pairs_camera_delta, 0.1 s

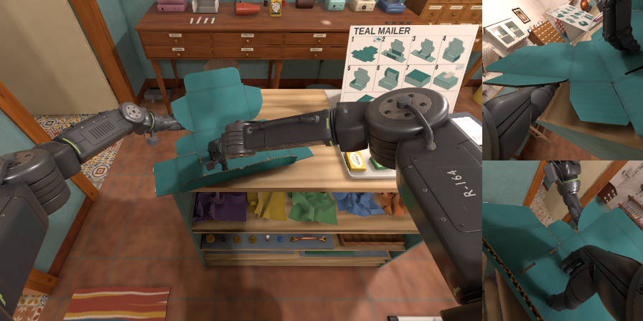R -67 9 684, -1 63 78, -54 -66 53, 48, tips 12 8 104, 17 69 106, 3 68 105, -10 68 103, -23 71 92. L -201 -81 780, 16 50 85, -70 67 -26, 25, tips 44 -88 63, 23 -122 80, 3 -129 85, -15 -121 82, -33 -101 74. Base. Head 0 50. Camera 1375, 0 -64 -77

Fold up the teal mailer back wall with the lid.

R: position x=+0 y=+6 z=+8 rotation rx=+0.9 ry=-0.3 rz=+0.4 grip=-4 thumb thumb_x=+5 thumb_y=+4 thumb_z=+0 index index_x=+0 index_y=+0 index_z=+0 middle middle_x=+0 middle_y=+0 middle_z=+1 ring ring_x=+0 ring_y=+0 ring_z=+0 little little_x=+0 little_y=+0 little_z=+0 | L: position x=+5 y=+4 z=-1 rotation rx=+0.0 ry=+1.0 rz=+1.3 grip=+1 thumb thumb_x=+5 thumb_y=+1 thumb_z=-2 index index_x=+0 index_y=+0 index_z=+0 little little_x=+0 little_y=-1 little_z=-2 | base forward=+0 left=+0 turn_left=+0.0
